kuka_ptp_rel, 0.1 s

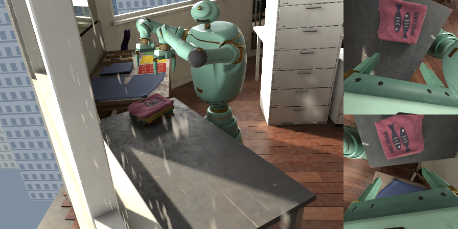R joints 124 39 -94 112 142 -110 10, 445 -143 1111, 12 2 -99, 98 14 12, 109. L joints 109 23 -75 109 148 -133 55, 420 63 1112, 12 2 -99, -98 -13 -12, 109. Torso joints 302. Base. Camera 1100 1516 1676, -38 -80 -47, -88 47 -8

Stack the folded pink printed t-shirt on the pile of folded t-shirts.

R: PTP_REL {A1 1.25, A2 -0.02, A3 0.02, A4 -1.32, A5 2.24, A6 -1.27, A7 -0.48}
R: GRIP(109.9)
L: PTP_REL {A1 1.69, A2 0.26, A3 -0.16, A4 -0.74, A5 1.83, A6 -0.18, A7 -0.46}
L: GRIP(109.8)
